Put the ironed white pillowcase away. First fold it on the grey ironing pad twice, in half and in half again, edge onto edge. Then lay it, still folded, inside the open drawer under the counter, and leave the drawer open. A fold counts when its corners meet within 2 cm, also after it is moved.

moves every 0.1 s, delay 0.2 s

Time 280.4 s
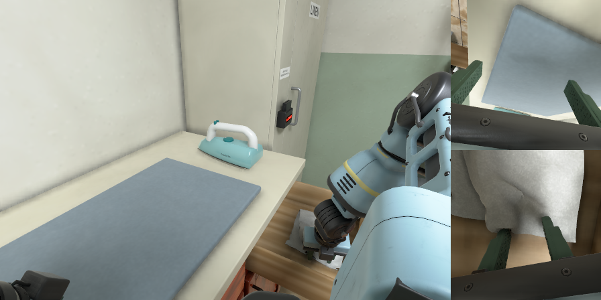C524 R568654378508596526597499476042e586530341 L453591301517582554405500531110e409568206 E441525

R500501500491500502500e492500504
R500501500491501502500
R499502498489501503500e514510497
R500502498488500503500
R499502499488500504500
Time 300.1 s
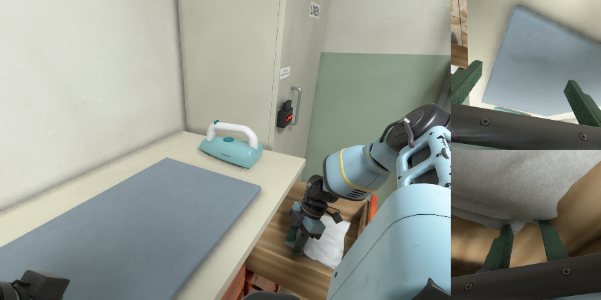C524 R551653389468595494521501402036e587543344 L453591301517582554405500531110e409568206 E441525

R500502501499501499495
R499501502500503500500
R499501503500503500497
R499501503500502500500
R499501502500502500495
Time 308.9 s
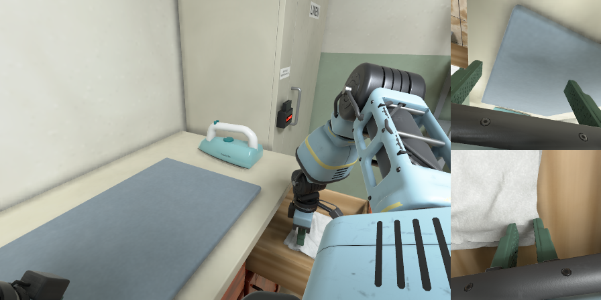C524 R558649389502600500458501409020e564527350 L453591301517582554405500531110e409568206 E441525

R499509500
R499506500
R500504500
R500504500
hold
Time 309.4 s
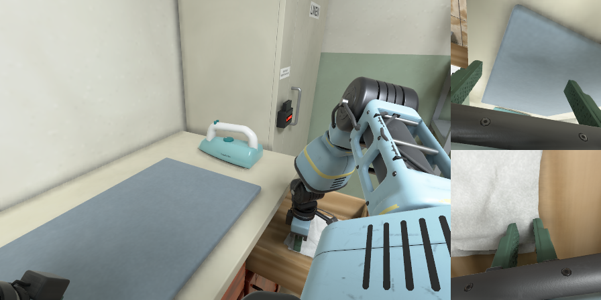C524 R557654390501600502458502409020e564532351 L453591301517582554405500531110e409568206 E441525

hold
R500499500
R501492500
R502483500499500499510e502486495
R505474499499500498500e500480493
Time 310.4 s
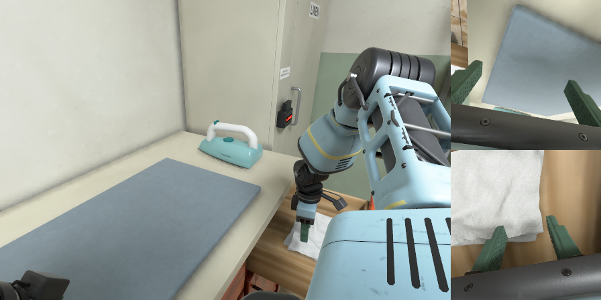C524 R561637389507600498458501409060e563520347 L453591301517582554405500531110e409568206 E441525

R517454495495499492500
R513465495496500494500
R506483497
hold
hold
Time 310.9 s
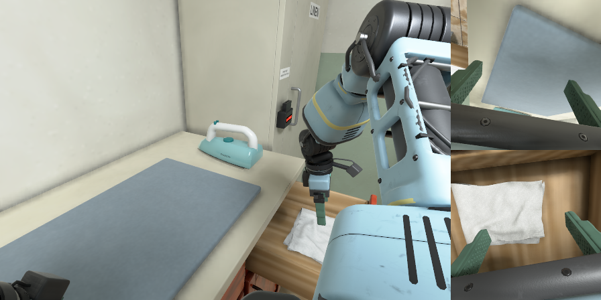C524 R569616386520598492459500409099e560506339 L453592301517582554405500531110e409568206 E441525

hold
hold
R492517505502500504487
R484534509504501508473
R481542511505502509500
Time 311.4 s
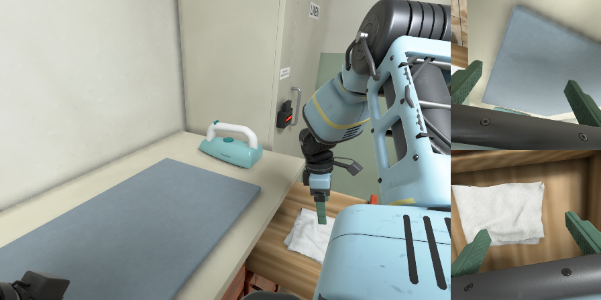C524 R569616386519598492459500409098e559505339 L453592301517582554405500531110e409568206 E441525

R481540511506502509483
R480539510506501509500
R480539509506501509486
R481540510506502510500
R482537510506502509500
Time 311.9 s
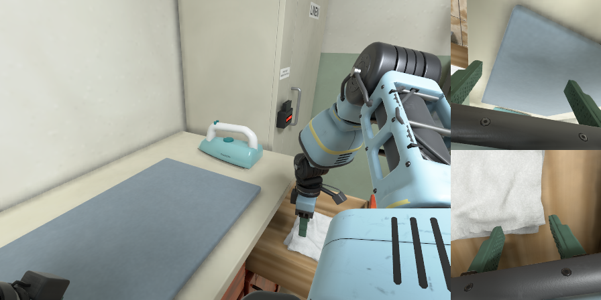C524 R559638392503600501457502410053e564519346 L453592301517582554405500531110e409568206 E441525

R489526506504501506500
R496513502
R499507500
R500507500e503507501
R500508500e504508501
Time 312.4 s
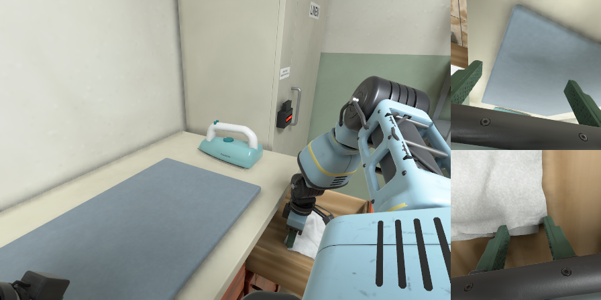C524 R553652395492599507454503411046e568532350 L453592301517582554405500531110e408568206 E441525

R500507500500500500495
R501505501
R501502502500500500490
hold
R501501502500500500496
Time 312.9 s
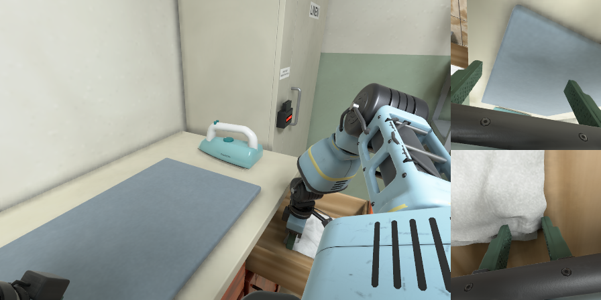C524 R553655395492599507454503411036e569535351 L453591301517582554405500531110e409568206 E441525

R502501503496500502500
R502500503493500504496
R502500502493500503500
R502501501496500502496
R501501501497500501500
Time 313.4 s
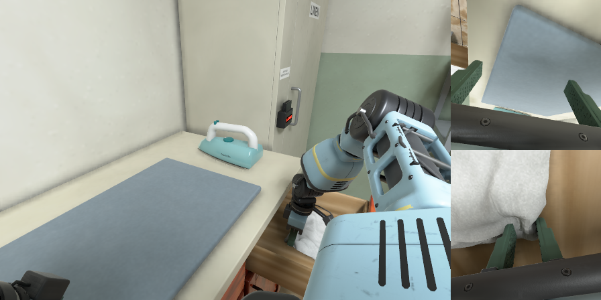C524 R553655396489599501454495411028e572538351 L453591301517582554405500531110e408568206 E441525

R501501501497500501500
hold
hold
hold
R500494500
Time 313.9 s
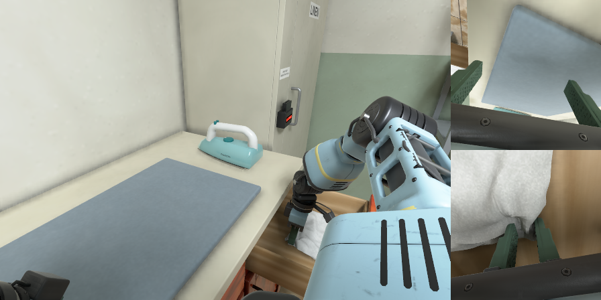C524 R554654397487599496455491411024e574541351 L453591301517582554405500531110e409568206 E441525

R501486500500500500508
R503479499500499499500
R506474495499499496524
R512466490499498492500
R518458487498498489531
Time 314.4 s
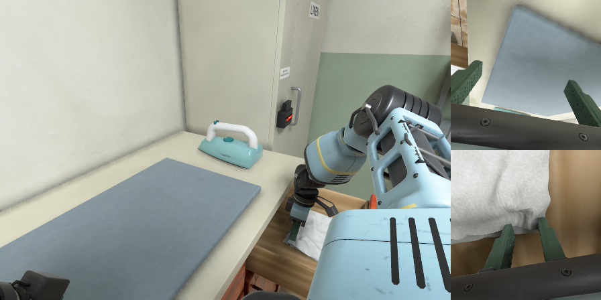C524 R555648396488599496455491411039e573536350 L453591301517582554405500531110e409568206 E441525

R521454485497498487500
R522454484497497486531
R522455484497497486500
R520457486498498488500e484468482
R513473491498499492500
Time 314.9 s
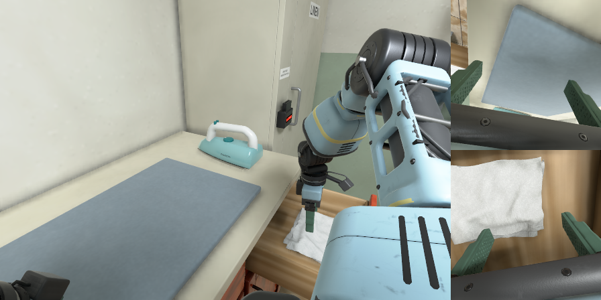C524 R565625389510599493458498409098e563514344 L453591301517582554405500531110e409568206 E441525

R505491497
hold
hold
hold
hold
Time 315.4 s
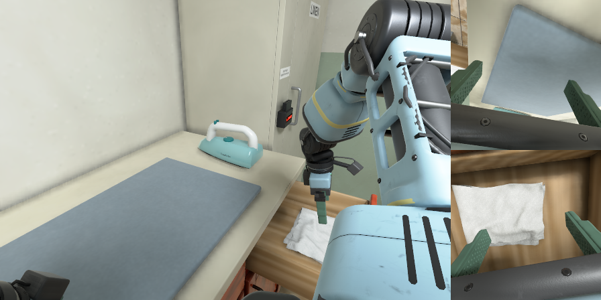C524 R570616386520598491459500409100e559505338 L453591301517582554405500531110e409568206 E441525

R515500489
R529500479
R535499474
R536498474
R536499474
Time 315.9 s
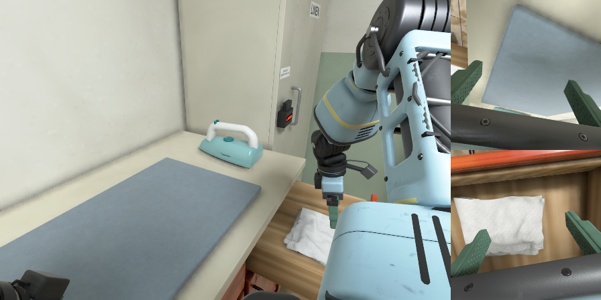C524 R578616380520598491459500409100e562503336 L453591301517582554405500531110e409568206 E441525

R533500476
R520500485
R507499495
hold
hold
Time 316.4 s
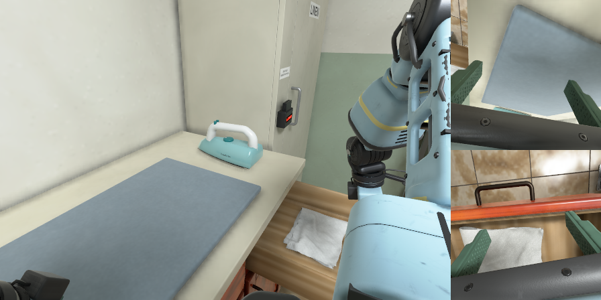C524 R592615370520598491459500409100e569499330 L453591301517582554405500531110e408568206 E441525

R494503502500507500500
R489505504501514501500
R487506506501517501500e496506508
R487505506501518501500e496506508
R487506505501518501500e494506508
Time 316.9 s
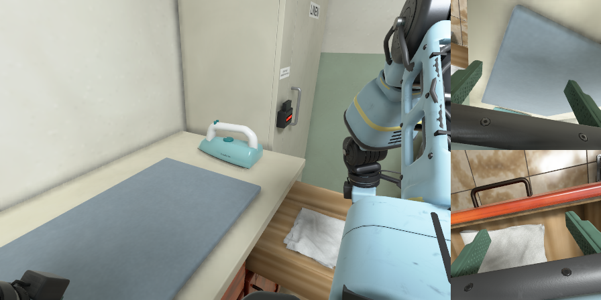C524 R590616371518598489447500415100e568500332 L453591301517582554405500531110e409568206 E441525

R486506505501517500500e493506507
R486506505501517500500e494506507
R487505505501517501500e494505507
R487505506501517501500e494505507
R487506505501518501500
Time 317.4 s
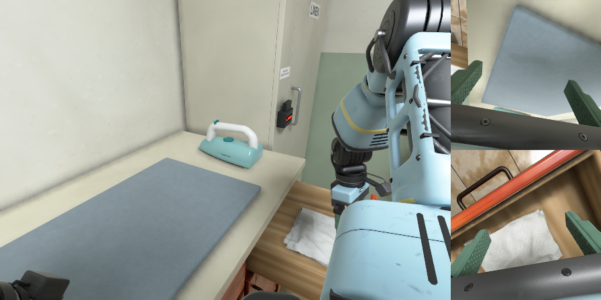C524 R582620373513598486423501437100e565504336 L453591301517582554405500531110e409568206 E441525

R487506505501518501500
R487506505501517501500
R487507505501517501500
R488507504501517501500
R489508504501517501500
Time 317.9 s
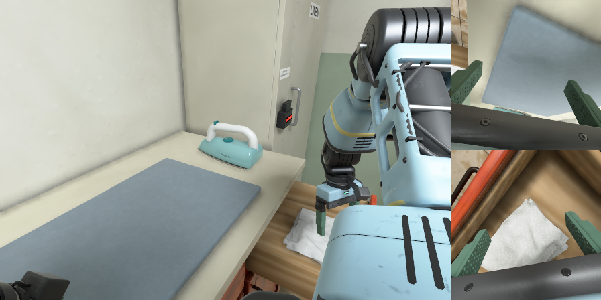C524 R575623376507598484406501465100e561507339 L453592301517582554405500531110e409568206 E441525

R489509503501517501500e488507507
R490510503501518500500e482508508
R490511503502517500500e482507507
R490512502502517500500e484508507
R491512502502517500500e485509507
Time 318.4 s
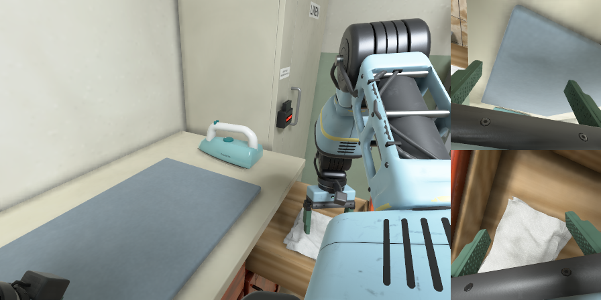C524 R570627378501599484400500498100e555510343 L453591301517582554405500531110e409568206 E441525

R491513502502517500500e486510507
R492513501501517500500e487510507
R492514500501517500500e487511507
R492514501502518500500e487511506
R493515500502518500500e487512506
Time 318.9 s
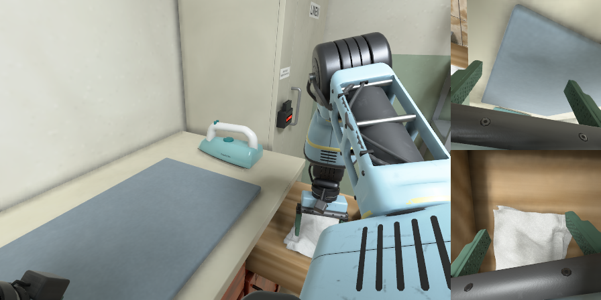C524 R565635379497599487405501530100e547516347 L453591301517582554405500531110e409568206 E441525

R493514500501517500500e489511505
R494515500501516500500e489512505
R495516501501513500500e486516506
R496517500501508500500e490516506
R497519500e497516506
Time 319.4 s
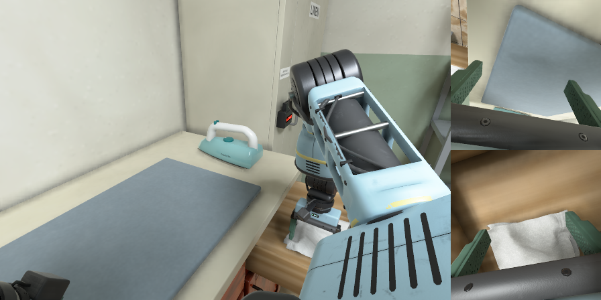C524 R562643379494599491419500558100e540522350 L453591301517582554405500531110e409568206 E441525

R499520500e502516506
R500518500e500515505
R500511500e501509503
Re500503501
hold
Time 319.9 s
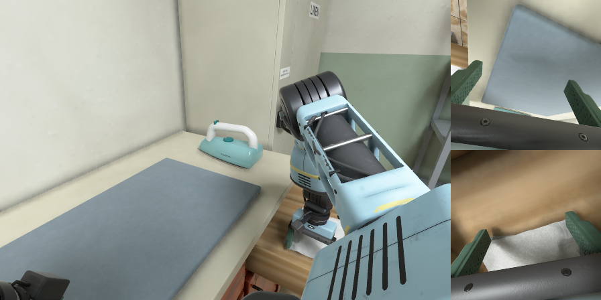C524 R561652379494600492422500562100e538530353 L453591301517582554405500531110e408568206 E441525

hold
R502503500502501499500
R504506500503502498500
R503506500502501498500
R501504500
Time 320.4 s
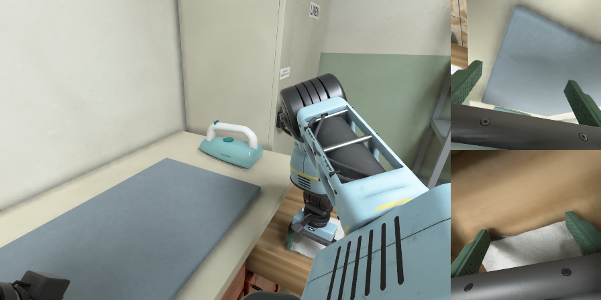C524 R562653379495600494422499563100e538531353 L453592301517582554405500531110e409568206 E441525

R500504501500499500500
R500504501
R500503500
hold
hold
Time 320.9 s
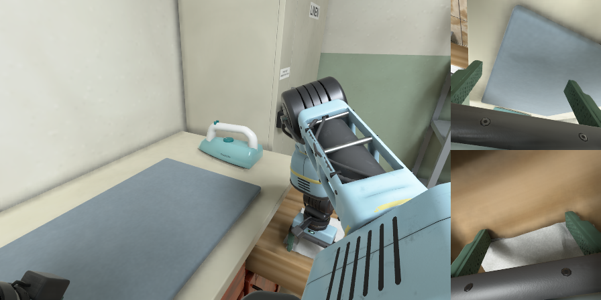C524 R562655379496600495422500562100e539533354 L453592301517582554405500531110e409568206 E441525

R499503501500500500504
R499503501500500500508
R498503502
hold
R498503501
hold
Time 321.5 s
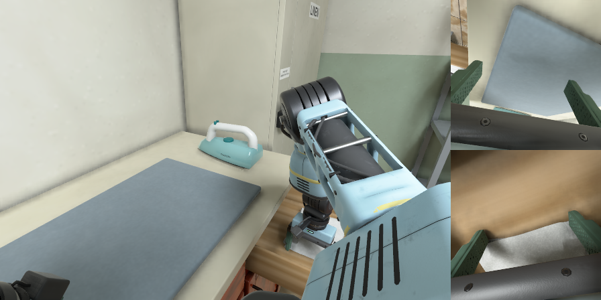C524 R562655380496600496422500562108e538533354 L453592301517582554405500531110e409568206 E441525

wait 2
R499499501
R499494500
R499487499500499500500
R499481498500496500500
R500482499499490500500
R502486500498485499500
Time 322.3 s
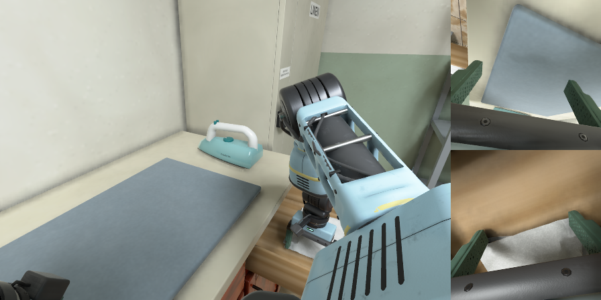C524 R561652379496600496422500562108e538530353 L453592301517582554405500531110e409568206 E441525

R503489502498482499500
R503489502498481499500
R503488502498482500500
R503488502498482500500
R503489502498482499500
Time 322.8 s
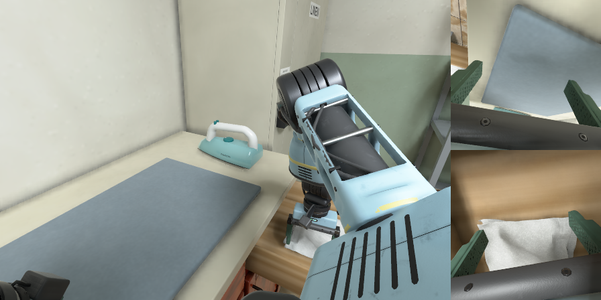C524 R562645380499600492408502539108e536525351 L453592301517582554405500531110e409568206 E441525

R503489502498482499500
R503488502498481499500
R503488503498481499500
R503488502498482499500
R504488502498482500500
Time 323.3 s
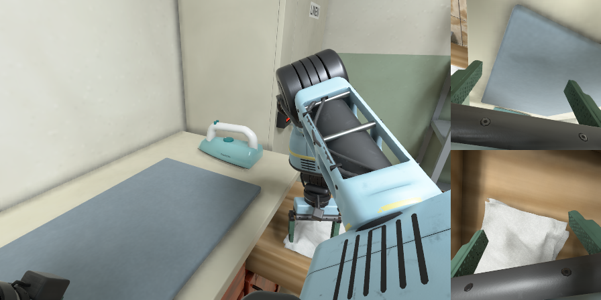C524 R564638381503599489400503505108e535522349 L453592301517582554405500531110e409568206 E441525

R504488502498482500500
R504489503498482499500
R503488503498482499500
R503488503498482499500
R503488503499482500500
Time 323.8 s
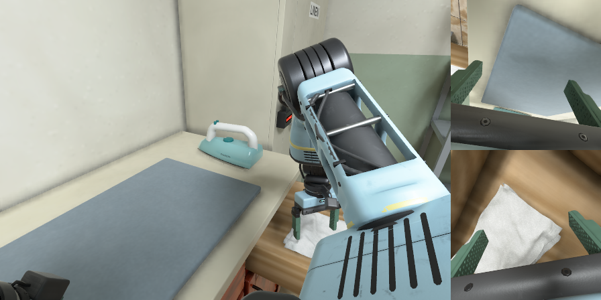C524 R565632382508599487404504471108e535518347 L453592301517582554405500531110e408568206 E441525

R503489503499482500500
R503488502498481499500
R503488502498482499500
R503488503498482499500
R504489503498482499500
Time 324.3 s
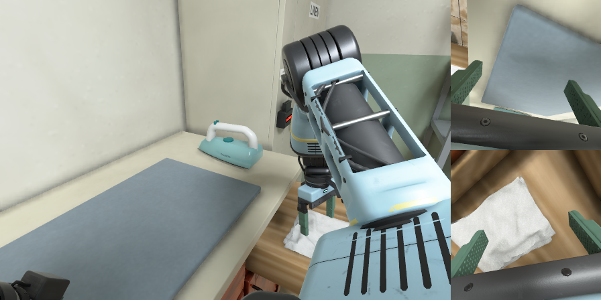C524 R567625384513598488420503440108e535513345 L453592301517582554405500531110e408568206 E441525

R504488503498482499500
R503488503498482500500
R503488503498482500500
R503489503498483499500
R502493502499489499500e505494496
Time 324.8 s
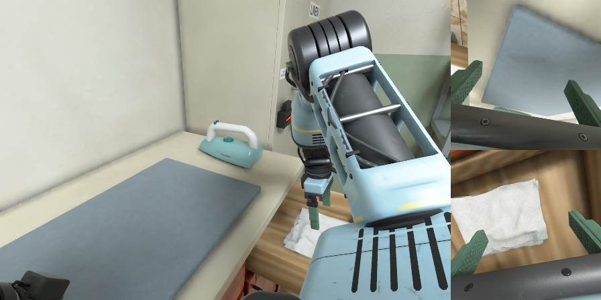C524 R569619385518598490445501416108e537509342 L453592301517582554405500531110e409568206 E441525

hold
hold
hold
hold
hold
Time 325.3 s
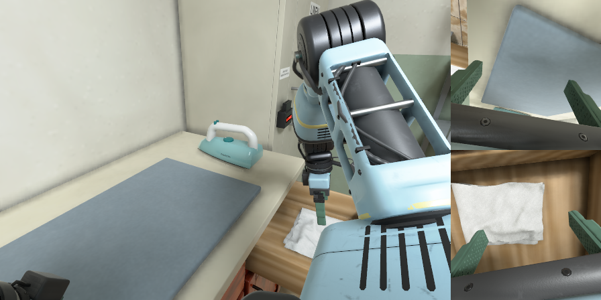C524 R570616386520598491460500408108e539507341 L453591301517582554405500531110e408568206 E441525

hold
hold
hold
hold
hold
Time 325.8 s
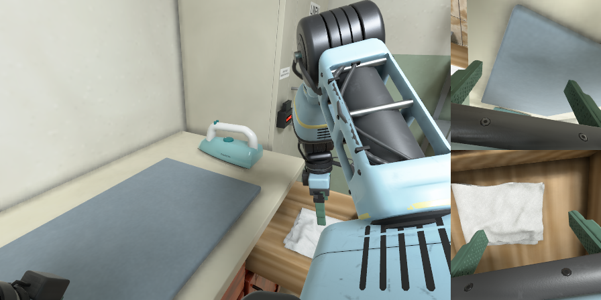C524 R570616386520598491460500409108e539507341 L453591301517582554405500531110e409568206 E441525

hold
hold
hold
hold
hold
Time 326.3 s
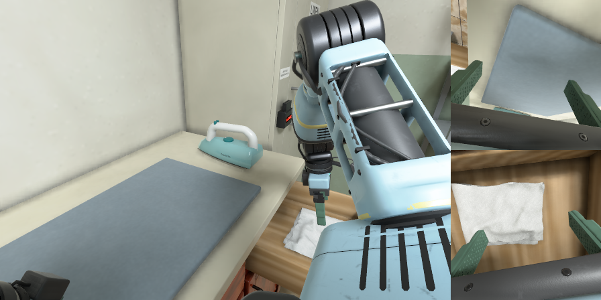C524 R570616386520598491460500409108e539507341 L453591301517582554405500531110e409568206 E441525

done
